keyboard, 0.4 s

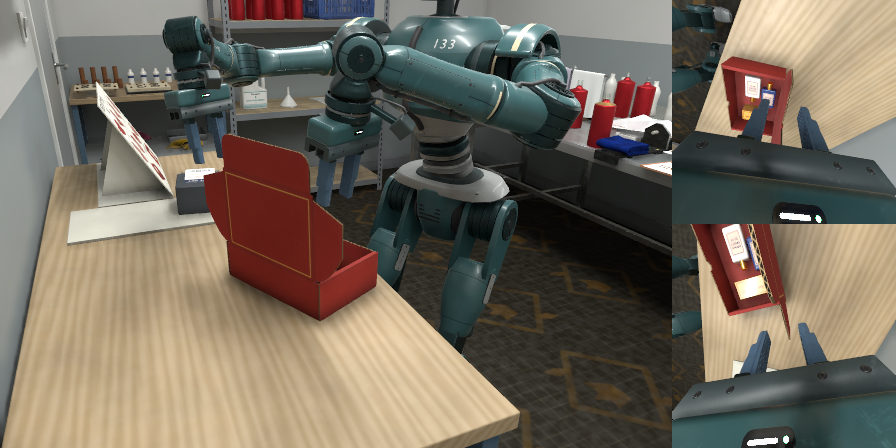R -232 271 943, 14 99 -10, -66 2 -75, 40. L 1 273 744, -13 98 13, -67 0 -74, 40. Base. Camera 517, 0 40 92, 100 -1 0

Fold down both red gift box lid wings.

R> a1 f3 s1 x16 L> a1 f2 x16
